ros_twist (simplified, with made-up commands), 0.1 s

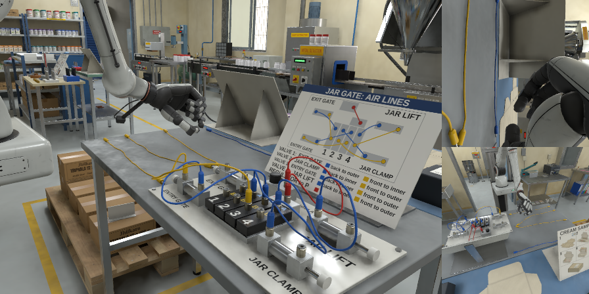R 659 4 120, 50 -60 -63, 83 53 15, 11, tips 24 44 155, 25 90 157, 9 62 105, -14 57 94, -30 55 84. Base. Camera -2 -849 390, 63 72 -29, 76 -65 2

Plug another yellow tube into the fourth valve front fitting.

twist: {linear: {x: 0.011, y: -0.101, z: -0.205}, angular: {x: -0.47, y: 0.18, z: 0.07}}
gripper: {position: 0.011}
thumb: {thumb_x: 0.000, thumb_y: 0.000, thumb_z: 0.000}
index: {index_x: 0.000, index_y: 0.000, index_z: 0.000}
middle: {middle_x: 0.000, middle_y: 0.000, middle_z: 0.000}
ring: {ring_x: 0.000, ring_y: 0.000, ring_z: 0.000}
little: {little_x: 0.000, little_y: 0.000, little_z: 0.000}
cmd_vel: {linear: {x: 0.000, y: 0.000}, angular: {z: 0.00}}
